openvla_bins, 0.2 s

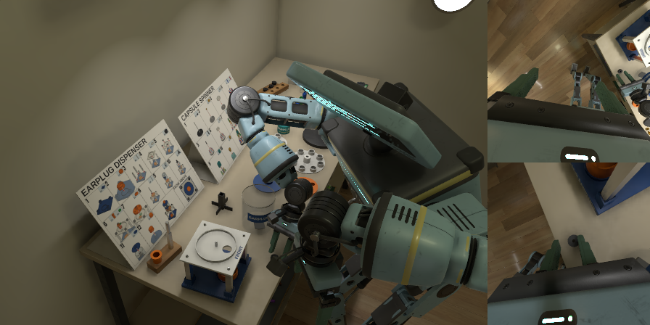R 106 276 1253, -26 92 30, -81 -38 45, 34. L 128 251 789, -1 77 64, -23 -62 75, 110. Base. Camera 1048, 1 -78 -63

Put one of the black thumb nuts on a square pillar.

127 128 127 141 115 107 78 128 128 128 128 128 128 255 128 128 128
